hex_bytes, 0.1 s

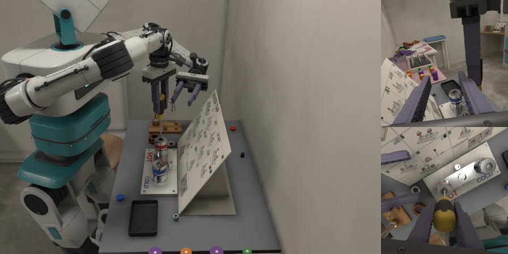R -93 589 1067, 0 100 0, -59 0 -81, 32. L -16 572 1092, -29 13 -95, -96 0 29, 52. Base. Camera 840, 2 53 85, 100 -3 0

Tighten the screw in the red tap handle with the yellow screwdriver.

8018088017FA801A93FFF800800800800800800977800800800
